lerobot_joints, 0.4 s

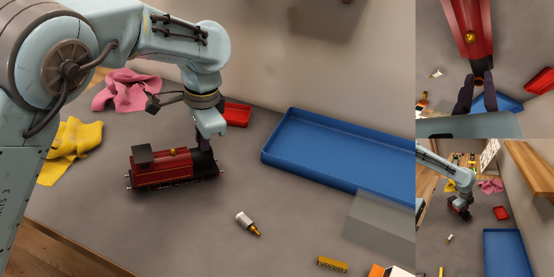R joints 21 28 16 91 -29 74 18, 576 -87 100, 0 0 -100, 65 76 0, 19. Torso joints 356. Base. Camera 56 -373 563, 70 36 -62, 47 -88 2
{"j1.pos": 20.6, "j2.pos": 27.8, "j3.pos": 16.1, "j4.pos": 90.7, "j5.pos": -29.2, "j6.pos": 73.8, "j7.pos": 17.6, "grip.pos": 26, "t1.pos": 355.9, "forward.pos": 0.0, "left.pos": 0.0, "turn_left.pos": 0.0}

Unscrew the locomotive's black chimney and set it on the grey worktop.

{"j1.pos": 29.3, "j2.pos": 28.4, "j3.pos": 28.7, "j4.pos": 92.5, "j5.pos": -35.7, "j6.pos": 74.1, "j7.pos": -27.3, "grip.pos": 0, "t1.pos": 355.7, "forward.pos": 0.0, "left.pos": 0.0, "turn_left.pos": 0.0}
